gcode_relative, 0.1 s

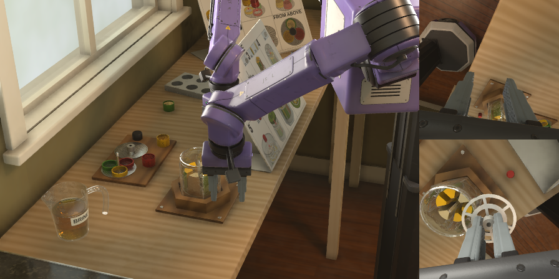R 392 73 152, 1 0 -100, -79 -62 -1, 17. L 400 334 167, -2 -21 -98, 99 -12 1, 46. Base. Camera 466 1516 944, -2 -88 -48, -100 4 -3

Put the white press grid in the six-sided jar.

T1 G91 G1 X9.1 Y4.2 Z0.0 A0.0 B0.0 C0.0 S8.6
